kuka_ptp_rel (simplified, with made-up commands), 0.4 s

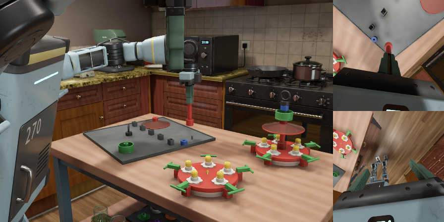R joints 140 45 -89 91 118 -115 52, 423 -265 424, 0 0 -100, 0 -100 0, 110. L joints 115 62 -99 72 95 -92 -15, 517 508 175, 0 0 -100, 43 91 0, 6. Torso joints 490. Base. Camera 399 -795 473, 2 97 -25, 100 -2 -2

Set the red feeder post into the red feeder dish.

R: PTP_REL {A1 -0.05, A2 -0.01, A3 -0.03, A4 0.05, A5 0.01, A6 0.05, A7 0.03}
L: PTP_REL {A1 0.71, A2 -4.47, A3 -0.11, A4 9.91, A5 1.15, A6 0.68, A7 29.67}
L: GRIP(0.0)
